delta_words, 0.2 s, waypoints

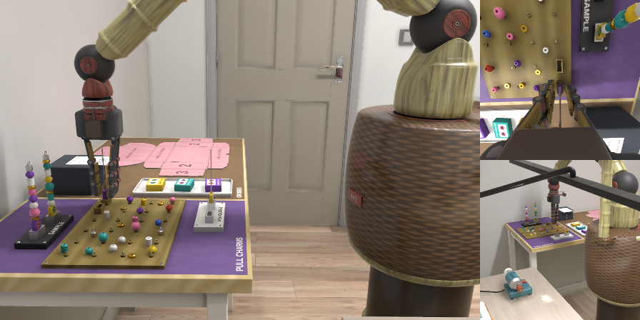R -309 327 916, 0 100 0, -100 0 -1, 23. Base. Camera 368, 0 27 96, 100 -1 0

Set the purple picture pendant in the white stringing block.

R down 2 tipaway 0 close 16 B500500500
